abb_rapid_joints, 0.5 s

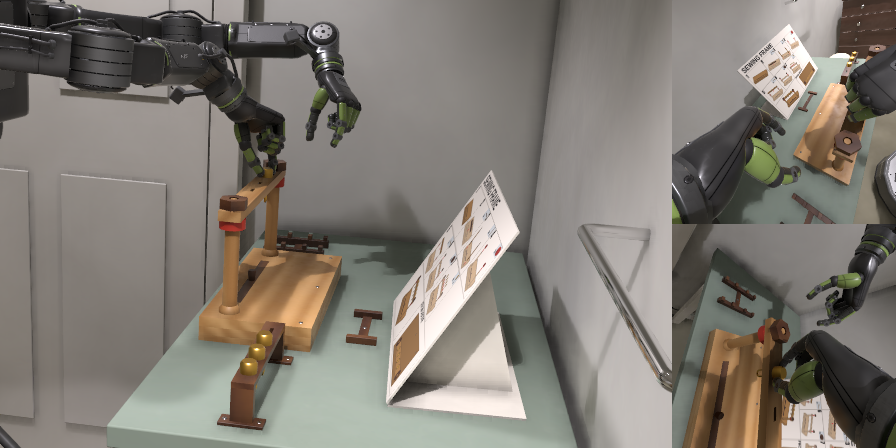R joints 86 -11 -94 69 52 -58 22, 522 213 227, 34 -17 -92, 47 88 1, 8, tips 16 31 123, 17 63 125, 7 45 63, -10 43 56, -22 42 51. L joints 84 45 -75 38 118 -80 -42, 601 361 269, -21 -26 -94, -78 63 0, 37, tips 15 -11 124, 15 -82 125, 6 -44 74, -10 -40 66, -21 -39 59. Torso joints 461. Base. Camera 867 -1336 547, -13 96 -25, 99 15 7
T_ROB_R: MoveAbsJ [85.8,-10.9,-93.5,69.2,52.3,-57.7,22.3], vmax, fine, tool0;
T_ROB_R: g_MoveTo 7.7;
T_ROB_R: Set_thumb [15.6,31.1,123.4];
T_ROB_R: Set_index [16.5,62.8,124.5];
T_ROB_R: Set_middle [6.6,44.9,62.6];
T_ROB_R: Set_ring [-10.0,42.8,55.8];
T_ROB_R: Set_little [-21.8,41.5,51.0];
T_ROB_L: MoveAbsJ [83.9,44.6,-75.1,37.9,118.0,-79.6,-42.3], vmax, fine, tool0;
T_ROB_L: g_MoveTo 36.6;
T_ROB_L: Set_thumb [15.3,-11.3,124.2];
T_ROB_L: Set_index [15.3,-82.1,125.4];
T_ROB_L: Set_middle [6.4,-43.8,74.2];
T_ROB_L: Set_ring [-9.9,-39.9,65.8];
T_ROB_L: Set_little [-21.1,-39.5,59.2];
Set_torso [461.2];
Set_base [0.0,0.0,0.0];

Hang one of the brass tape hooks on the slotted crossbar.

T_ROB_R: MoveAbsJ [85.6,-11.0,-93.6,69.1,52.3,-57.6,22.2], vmax, fine, tool0;
T_ROB_R: g_MoveTo 12.8;
T_ROB_R: Set_thumb [15.4,27.2,123.5];
T_ROB_R: Set_index [16.3,67.1,124.6];
T_ROB_R: Set_middle [6.5,44.6,63.2];
T_ROB_R: Set_ring [-10.1,43.0,55.5];
T_ROB_R: Set_little [-21.1,40.7,51.8];
T_ROB_L: MoveAbsJ [84.0,44.4,-75.1,37.6,118.0,-79.7,-42.4], vmax, fine, tool0;
T_ROB_L: Set_thumb [15.4,-11.5,124.2];
T_ROB_L: Set_index [15.3,-81.9,125.4];
T_ROB_L: Set_middle [5.7,-43.9,73.9];
T_ROB_L: Set_ring [-10.0,-39.8,65.8];
T_ROB_L: Set_little [-20.9,-39.5,59.3];
Set_base [-0.1,0.0,0.0];
